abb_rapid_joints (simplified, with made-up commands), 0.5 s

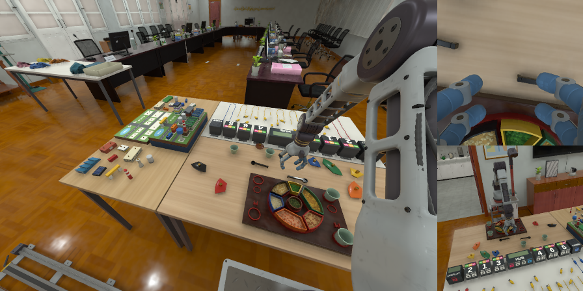R joints 1 47 99 0 34 79, 812 -15 95, -1 0 -100, 17 -99 0, 55, tips 18 -36 147, 18 35 147, -18 35 147, -18 -35 147. Torso joints 496. Base. Head 15 42. Camera 246 212 674, 71 19 -67, 26 -97 0
MoveAbsJ [1.4,47.0,99.4,-0.3,34.1,79.1], v10, fine, tool0;
g_MoveTo 54.7;
Set_thumb [18.1,-35.6,146.7];
Set_index [18.4,35.1,146.6];
Set_middle [-18.4,34.9,146.8];
Set_ring [-18.4,-35.4,146.6];
Set_torso [496.4];
Set_base [0.0,0.0,0.0];
Set_head [15.1,42.4];

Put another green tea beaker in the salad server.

MoveAbsJ [-4.9,59.5,73.1,-0.2,47.6,44.4], v300, fine, tool0;
g_MoveTo 55.4;
Set_thumb [18.2,-35.5,146.7];
Set_index [18.4,36.1,146.6];
Set_middle [-18.4,35.6,146.8];
Set_ring [-18.4,-36.1,146.6];
Set_base [0.0,0.2,0.0];
Set_head [15.2,42.3];
